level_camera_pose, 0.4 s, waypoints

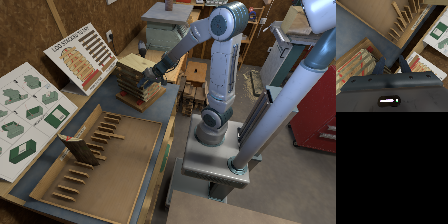R -133 583 739, -67 74 -1, -63 -59 -50, 40. Base. Camera 844, 1 73 68, 100 -2 0
R467646435433574499437441450040 B500500500

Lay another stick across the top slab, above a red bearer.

R447664412451587503446472420040
